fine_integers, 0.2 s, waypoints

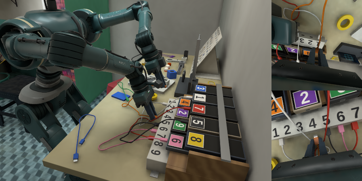R 516 -88 42, 42 1 -91, 0 -100 -1, 15. L 525 27 135, 42 1 -91, 0 100 2, 11. Base. Camera 661 -769 503, -28 85 -45, 95 31 1
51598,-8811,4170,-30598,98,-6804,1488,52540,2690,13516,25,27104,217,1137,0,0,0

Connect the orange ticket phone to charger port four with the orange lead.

52094,-8859,4072,-30628,91,-6739,35,52543,2695,13558,19,27104,219,0,17,1,0
